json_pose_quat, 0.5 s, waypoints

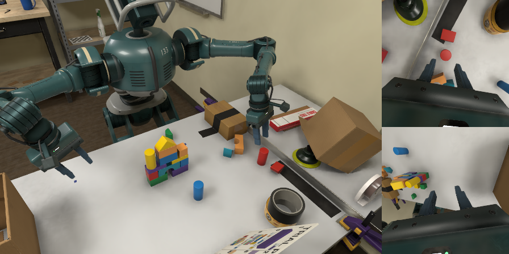R 447 -362 236, -5 32 -95, 17 -93 -32, 46. L 523 240 119, 23 8 -97, 30 -96 -1, 46. Base. Camera 999 -353 744, -67 41 -63, 52 85 0
{"right": {"position": [0.447, -0.362, 0.236], "rotation": [0.163, -0.983, -0.087, 0.011], "gripper": 0.046}, "left": {"position": [0.523, 0.240, 0.119], "rotation": [0.021, -0.981, -0.148, -0.120], "gripper": 0.046}, "base": [0.000, 0.000, 0.000]}

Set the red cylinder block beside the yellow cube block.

{"right": {"position": [0.448, -0.363, 0.236]}, "left": {"position": [0.531, 0.242, 0.084], "rotation": [0.021, -0.980, -0.151, -0.126]}}
